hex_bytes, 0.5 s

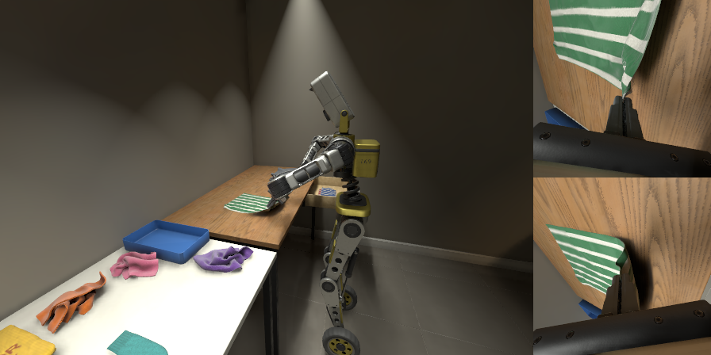R 114 523 1404, -62 78 -5, 76 59 -28, 2. L -1 530 1169, -55 81 20, 68 57 -47, 2. Base. Camera 1430, -1 29 96, 100 3 0

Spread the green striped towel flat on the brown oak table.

80C9308517B77EE7F7F4483591984B7C27F9705FF8800800800
